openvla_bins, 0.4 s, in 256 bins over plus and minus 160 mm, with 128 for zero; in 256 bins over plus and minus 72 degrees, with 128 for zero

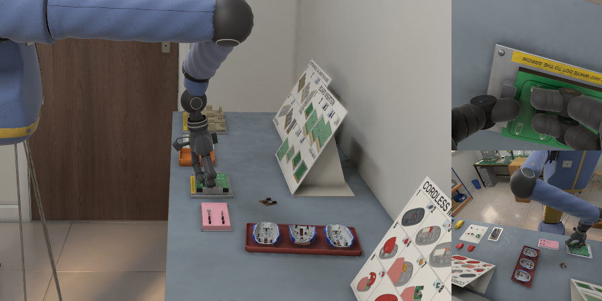R -53 100 2268, 15 93 33, -27 -29 92, 10, tips 0 -18 159, 15 13 155, -15 16 160. Base. Camera 1554, 2 -96 -29

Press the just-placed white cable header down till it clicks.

128 121 123 128 128 128 25 128 128 128 128 131 131 128 128 128 128 128 128
